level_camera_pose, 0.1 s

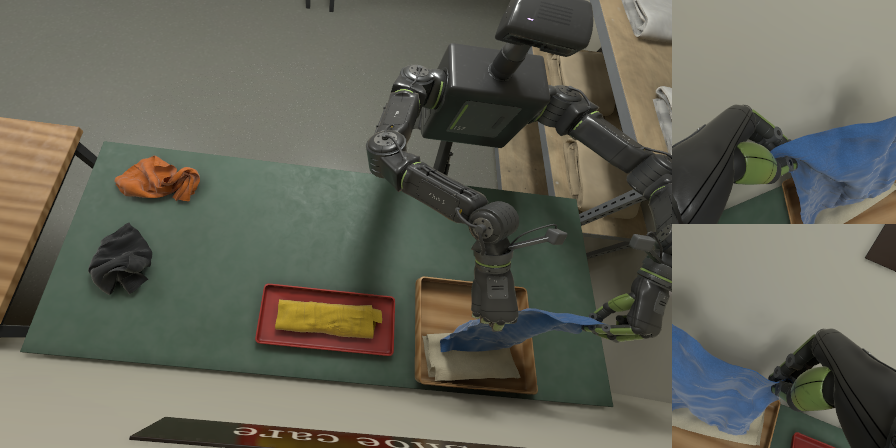R 385 659 40, 31 91 -26, -11 -24 -96, 0, tips 16 42 124, 25 49 125, 6 45 124, -10 43 56, -22 42 51. L 586 654 24, -37 90 -21, 9 26 96, 0, tips 16 -42 125, 25 -52 126, 6 -45 124, -10 -43 56, -22 -42 51. Base. Camera 1005, 8 94 33, 100 -8 0
R596665260531591474489476404000t500500500i500500500m500500500r500500500l500500500 L646663256463590479509526596000t500500500i500500500m500500500r500500500l500500500 B500500500

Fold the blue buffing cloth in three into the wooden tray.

R597666265531593479490481402000t504539477i493480490m498484489l501500500 L647665261463591484510521597000t504458476i493521490m497517488l501501501
